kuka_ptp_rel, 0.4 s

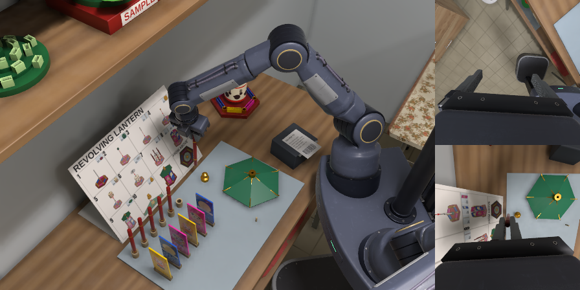R joints -10 43 -26 78 -18 67 -54, 516 -333 196, -17 -22 -96, -80 60 0, 10. L joints 13 4 -9 88 -18 82 -20, 373 428 374, 0 0 -100, 0 -100 0, 110. Torso joints 577. Base. Camera 603 616 1257, -11 -64 -76, -99 15 1

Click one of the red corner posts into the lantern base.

R: PTP_REL {A1 8.10, A2 -5.69, A3 -1.52, A4 4.58, A5 -2.22, A6 -4.63, A7 -8.54}
R: GRIP(0.0)
